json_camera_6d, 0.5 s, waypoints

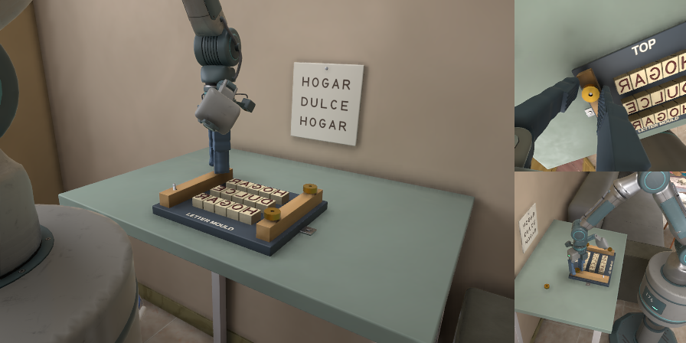R -79 -9 809, 0 97 26, 30 25 -92, 35. Base. Camera 311, 2 -95 -32
{"arm": {"position": [-0.079, -0.009, 0.809], "rotation": [0.953, -0.079, 0.292, 0.303, 0.246, -0.921], "gripper": 0.035}, "base": [0.000, 0.000, 0.000]}

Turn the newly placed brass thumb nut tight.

{"arm": {"position": [-0.077, -0.010, 0.811], "rotation": [0.922, -0.113, 0.371, 0.388, 0.239, -0.890], "gripper": 0.015}, "base": [0.000, 0.000, 0.000]}
